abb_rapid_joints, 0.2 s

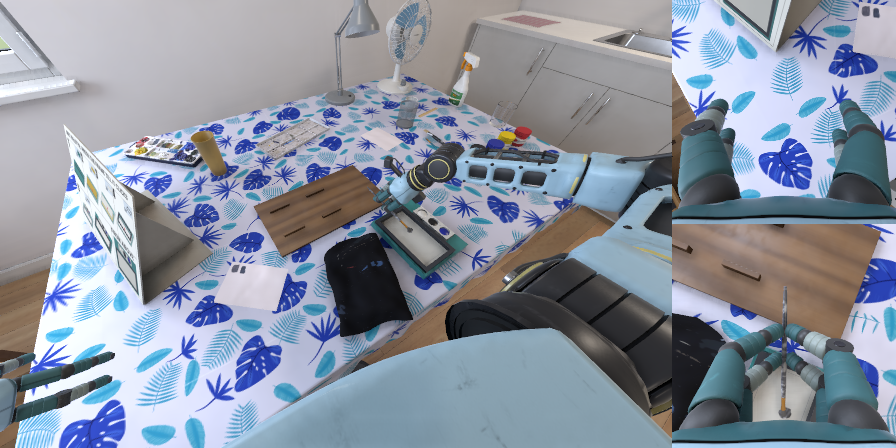R joints -10 93 -8 113 90 -40 82, 476 -360 81, 46 26 -85, 50 -87 1, 0, tips 19 -7 130, 19 9 130, -19 8 130, -19 -9 131. L joints -2 146 -43 140 47 9 149, 351 361 122, 46 -21 -86, -42 -91 0, 112, tips 19 66 131, 19 -66 131, -19 -66 131, -19 66 131. Torso joints 623. Base. Head -26 52. Camera 119 -33 566, 55 -27 -79, -44 -90 0
T_ROB_R: MoveAbsJ [-10.5,93.4,-8.5,113.5,89.5,-39.6,81.9], vmax, fine, tool0;
T_ROB_R: g_MoveTo 0.0;
T_ROB_R: Set_thumb [18.6,-7.0,130.4];
T_ROB_R: Set_index [18.6,8.5,130.3];
T_ROB_R: Set_middle [-18.6,8.4,130.4];
T_ROB_R: Set_ring [-18.6,-8.5,130.5];
T_ROB_L: MoveAbsJ [-1.7,146.2,-42.7,140.1,46.7,8.6,148.8], vmax, fine, tool0;
T_ROB_L: g_MoveTo 111.7;
T_ROB_L: Set_thumb [18.6,66.1,131.0];
T_ROB_L: Set_index [18.6,-66.1,131.0];
T_ROB_L: Set_middle [-18.6,-66.1,131.0];
T_ROB_L: Set_ring [-18.6,66.1,131.0];
Set_torso [623.3];
Set_base [0.0,0.0,0.0];
Set_head [-26.0,52.1];

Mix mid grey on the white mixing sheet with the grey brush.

T_ROB_R: MoveAbsJ [-7.7,85.6,-6.4,111.5,85.8,-47.0,80.0], vmax, fine, tool0;
T_ROB_R: Set_thumb [18.6,2.4,126.4];
T_ROB_R: Set_index [18.6,-9.3,121.3];
T_ROB_R: Set_middle [-18.6,-9.7,121.3];
T_ROB_R: Set_ring [-18.6,9.5,121.5];
T_ROB_L: MoveAbsJ [-1.7,146.3,-42.7,140.1,46.5,8.7,149.1], vmax, fine, tool0;
